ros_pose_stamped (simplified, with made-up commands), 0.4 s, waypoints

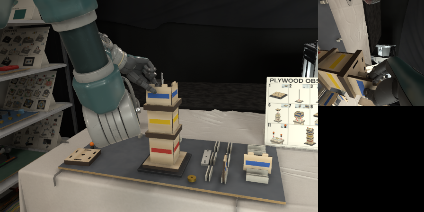R 515 -151 306, 3 -73 -69, 100 4 0, 4, tips 15 35 124, 24 54 125, 7 54 126, -10 43 56, -22 42 51. Base. Camera -260 -446 498, 90 33 -29, 33 -94 -5
pose: {position: {x: 0.5153, y: -0.1508, z: 0.3063}, orientation: {x: 0.634, y: 0.664, z: -0.276, w: 0.285}}
gripper: {position: 0.0044}
thumb: {thumb_x: 0.0155, thumb_y: 0.0349, thumb_z: 0.1242}
index: {index_x: 0.0244, index_y: 0.0545, index_z: 0.1254}
middle: {middle_x: 0.0065, middle_y: 0.0541, middle_z: 0.1258}
ring: {ring_x: -0.0101, ring_y: 0.0430, ring_z: 0.0558}
little: {little_x: -0.0221, little_y: 0.0421, little_z: 0.0507}
base: {forward: 0.0000, left: 0.0000, turn_left: 0.000}

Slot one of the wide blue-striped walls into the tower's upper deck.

pose: {position: {x: 0.5158, y: -0.1408, z: 0.3654}, orientation: {x: 0.633, y: 0.665, z: -0.274, w: 0.286}}
gripper: {position: 0.0199}
thumb: {thumb_x: 0.0154, thumb_y: 0.0284, thumb_z: 0.1242}
index: {index_x: 0.0243, index_y: 0.0636, index_z: 0.1253}
middle: {middle_x: 0.0066, middle_y: 0.0643, middle_z: 0.1255}
ring: {ring_x: -0.0101, ring_y: 0.0420, ring_z: 0.0598}
little: {little_x: -0.0221, little_y: 0.0406, little_z: 0.0537}
